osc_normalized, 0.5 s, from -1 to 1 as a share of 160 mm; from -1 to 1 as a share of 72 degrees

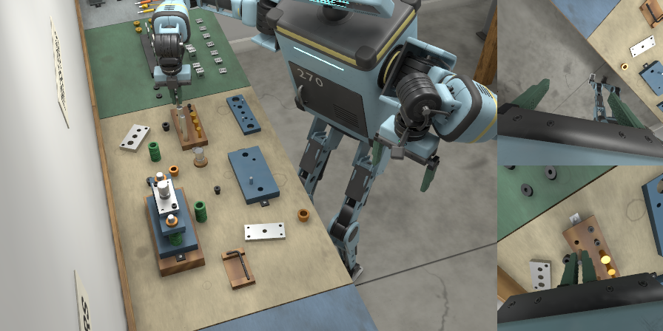R 348 -403 973, 0 0 -100, -70 71 0, 9. L 376 398 1204, 0 0 -100, 0 -100 0, 110. Base. Camera 1162 718 2060, -49 -49 -72, -68 74 -4

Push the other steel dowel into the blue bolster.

[0.011, 0.703, 0.323, 0.000, 0.000, 0.000, 1.00, 0.000, 0.000, 0.000, 0.000, 0.000, 0.000, -1.00, 0.000, 0.000, 0.000]
